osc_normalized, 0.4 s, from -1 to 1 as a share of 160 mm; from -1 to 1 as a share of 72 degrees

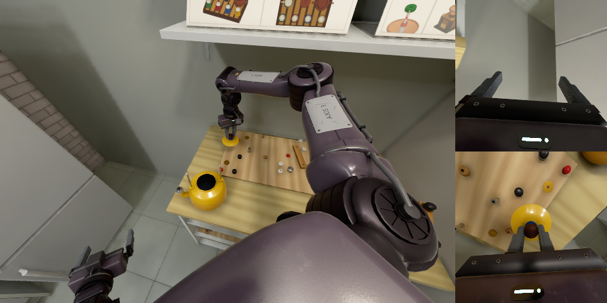R 582 -390 130, 0 0 -100, 20 98 0, 25. L 427 202 85, 88 -9 -47, 16 98 9, 110. Base. Head -35 48. Camera 119 -47 648, 55 -38 -74, -57 -82 0

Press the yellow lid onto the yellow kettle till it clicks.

[0.009, 0.281, 0.049, 0.000, 0.002, 0.223, 1.00, 0.000, 0.000, 0.000, 0.000, 0.000, 0.000, -1.00, 0.000, 0.000, 0.000, 0.000, 0.000]
